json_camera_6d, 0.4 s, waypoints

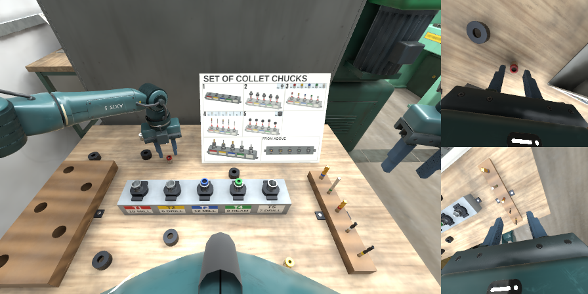R 357 40 357, 1 72 69, 97 16 -18, 50. L -181 19 639, 0 73 69, 96 -19 20, 38. Base. Head 0 44. Camera 508, 0 -72 -69
{"right": {"position": [0.357, 0.040, 0.357], "rotation": [0.246, -0.672, 0.698, 0.969, 0.165, -0.183], "gripper": 0.050}, "left": {"position": [-0.181, 0.019, 0.639], "rotation": [-0.279, -0.660, 0.698, 0.960, -0.191, 0.202], "gripper": 0.038}, "base": [0.000, 0.000, 0.000], "head": [0.000, 0.767]}

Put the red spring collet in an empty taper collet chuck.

{"right": {"position": [0.357, 0.040, 0.357], "rotation": [0.245, -0.671, 0.699, 0.969, 0.165, -0.182], "gripper": 0.050}, "left": {"position": [-0.181, 0.033, 0.651], "rotation": [-0.279, -0.660, 0.698, 0.960, -0.192, 0.203], "gripper": 0.038}, "base": [0.000, 0.000, 0.000], "head": [0.000, 0.767]}
